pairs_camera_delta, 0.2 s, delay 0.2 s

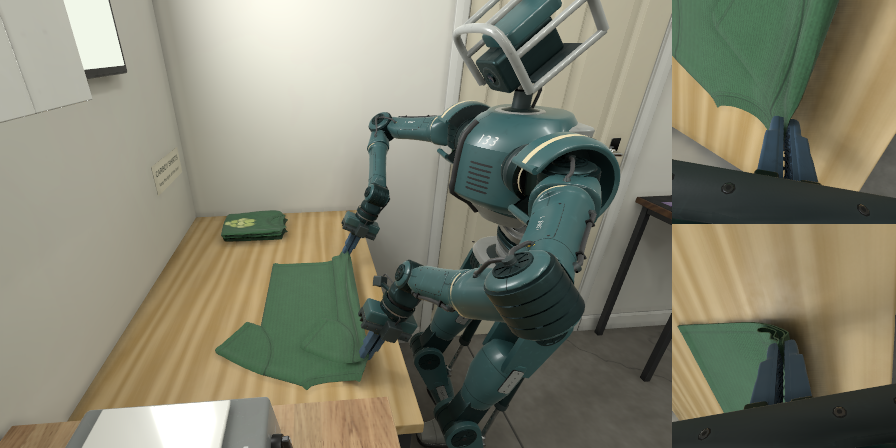R 37 85 1190, -42 83 37, 90 35 25, 4. L 67 280 797, -42 83 37, 90 34 27, 4. Base. Camera 1458, -2 -90 -44

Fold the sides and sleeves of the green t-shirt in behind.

R: position x=+29 y=+21 z=+12 rotation rx=+0.0 ry=+0.3 rz=-0.7 grip=-4 | L: position x=+29 y=+20 z=+13 rotation rx=-0.1 ry=+0.3 rz=-0.8 grip=-3 | base forward=+0 left=+0 turn_left=+0.0
